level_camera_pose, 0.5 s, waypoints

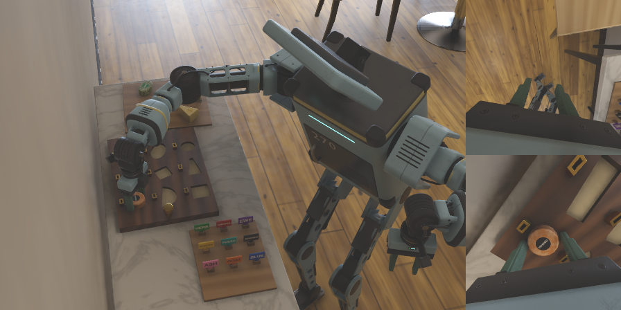R -292 1404 1307, 0 100 1, 35 0 94, 67. L 450 1260 939, 0 100 0, -99 0 16, 48. Base. Camera 1441, 1 68 73, 100 -1 0
R427851577500600501535500594067 L613815485500600500401500516048 B500500500

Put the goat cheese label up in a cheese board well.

R427841579499600501534500594066
